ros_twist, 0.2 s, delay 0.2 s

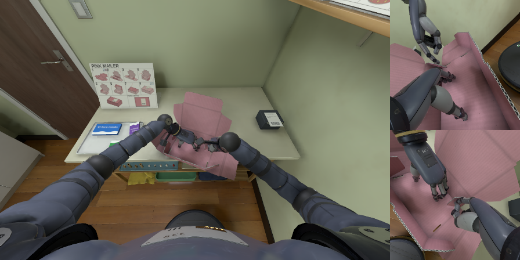R 437 -88 849, -21 11 -97, 98 -1 -21, 0, tips 33 78 95, 28 109 122, 5 40 64, -10 38 59, -22 37 55. L 505 38 796, 1 -2 -100, 16 99 -1, 89, tips 13 7 125, 21 -99 126, 4 -97 124, -12 -102 121, -28 -100 105. Base. Head 0 52. Camera 123 1 1450, 62 0 -79, 0 -100 0

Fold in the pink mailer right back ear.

right_twist: {linear: {x: 0.051, y: 0.034, z: -0.056}, angular: {x: 0.00, y: 0.00, z: 0.00}}
right_gripper: {position: 0.000}
right_thumb: {thumb_x: 0.000, thumb_y: 0.000, thumb_z: 0.000}
right_index: {index_x: 0.002, index_y: -0.002, index_z: -0.005}
right_middle: {middle_x: 0.000, middle_y: 0.000, middle_z: 0.000}
right_ring: {ring_x: 0.000, ring_y: 0.000, ring_z: 0.000}
right_little: {little_x: 0.000, little_y: 0.000, little_z: 0.000}
left_twist: {linear: {x: 0.000, y: 0.000, z: 0.000}, angular: {x: 0.00, y: 0.00, z: 0.00}}
left_gripper: {position: 0.093}
left_thumb: {thumb_x: 0.000, thumb_y: 0.000, thumb_z: 0.000}
left_index: {index_x: 0.000, index_y: 0.000, index_z: 0.000}
left_middle: {middle_x: 0.000, middle_y: 0.000, middle_z: 0.000}
left_ring: {ring_x: 0.000, ring_y: 0.000, ring_z: 0.000}
left_little: {little_x: 0.000, little_y: 0.000, little_z: 0.000}
cmd_vel: {linear: {x: 0.000, y: 0.000}, angular: {z: 0.00}}
head: {pan: 0.00, tilt: 0.00}
